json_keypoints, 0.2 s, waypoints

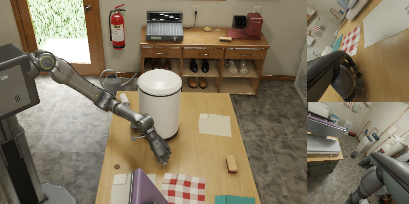R 688 -495 1487, 0 0 -100, 100 0 0, 114, tips 18 -13 147, 25 124 148, 5 125 149, -15 125 145, -33 123 122. L 661 566 909, 4 29 -96, -97 25 4, 15, tips 20 -33 128, 20 -80 129, 7 -52 88, -12 -48 78, -26 -47 71. Camera 1510 -324 2253, -57 55 -60, 69 72 1
{"right": {"points": [688.5, -495.0, 1607.2, 621.1, -495.0, 1487.3, 755.3, -495.0, 1487.1], "thumb": [17.7, -12.6, 147.0], "index": [25.1, 124.1, 148.4], "middle": [4.7, 124.6, 149.1], "ring": [-14.9, 125.1, 144.7], "little": [-33.4, 122.9, 122.4]}, "left": {"points": [656.5, 531.0, 1023.8, 643.7, 570.7, 909.9, 677.9, 561.7, 908.4], "thumb": [20.3, -32.6, 127.6], "index": [20.4, -79.7, 128.9], "middle": [7.4, -51.8, 88.1], "ring": [-11.7, -47.8, 78.3], "little": [-25.6, -46.7, 70.9]}}

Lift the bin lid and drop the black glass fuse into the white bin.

{"right": {"points": [688.5, -495.1, 1607.1, 621.1, -495.2, 1487.3, 755.3, -495.2, 1486.9]}, "left": {"points": [656.4, 530.3, 1016.9, 643.6, 570.1, 903.1, 678.0, 561.1, 901.6], "thumb": [20.3, -32.1, 128.3], "index": [20.4, -79.9, 129.2], "middle": [7.3, -52.3, 87.4], "ring": [-11.7, -48.6, 78.7], "little": [-25.4, -46.8, 70.9]}}
